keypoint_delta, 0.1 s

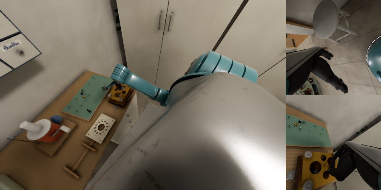R -157 488 393, 0 100 0, -43 0 90, 1, tips 18 35 106, 18 57 108, 6 45 63. L -204 754 -302, 58 77 -27, 81 -51 28, 96, tips 15 12 123, 21 -106 124, 4 -106 125. Base. Camera 1365, 0 83 56, 100 0 0

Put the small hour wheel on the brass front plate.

R500500499498501508502501499t501505498i501495498m500500500 B500500500
